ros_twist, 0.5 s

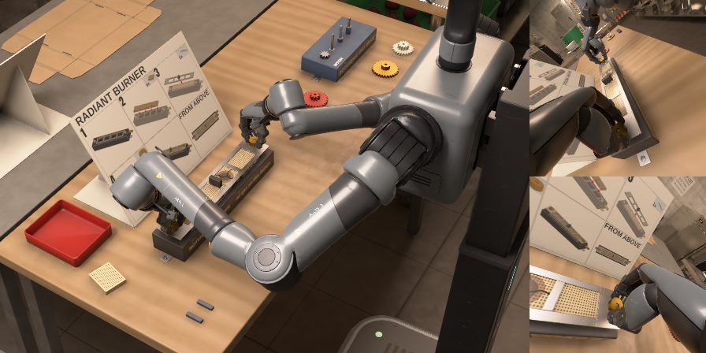R 518 -48 903, 0 -1 -100, 91 -42 0, 18, tips 17 29 123, 25 64 125, 6 62 124, -14 42 56. L 538 293 902, 0 0 -100, -5 100 0, 18, tips 16 -27 123, 25 -61 125, 6 -61 124, -13 -42 57. Camera -265 1338 2277, 35 -64 -69, -88 -48 0

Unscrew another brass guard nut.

right_twist: {linear: {x: 0.002, y: -0.003, z: 0.001}, angular: {x: 0.00, y: -0.01, z: 1.90}}
right_gripper: {position: 0.003}
right_thumb: {thumb_x: 0.000, thumb_y: 0.000, thumb_z: 0.000}
right_index: {index_x: 0.000, index_y: 0.000, index_z: 0.000}
right_middle: {middle_x: 0.000, middle_y: 0.000, middle_z: 0.000}
right_ring: {ring_x: 0.000, ring_y: 0.000, ring_z: 0.000}
left_twist: {linear: {x: 0.005, y: -0.001, z: 0.001}, angular: {x: -0.02, y: -0.01, z: 1.91}}
left_gripper: {position: 0.003}
left_thumb: {thumb_x: 0.000, thumb_y: 0.000, thumb_z: 0.000}
left_index: {index_x: 0.000, index_y: 0.000, index_z: 0.000}
left_middle: {middle_x: 0.000, middle_y: 0.000, middle_z: 0.000}
left_ring: {ring_x: 0.000, ring_y: 0.000, ring_z: 0.000}
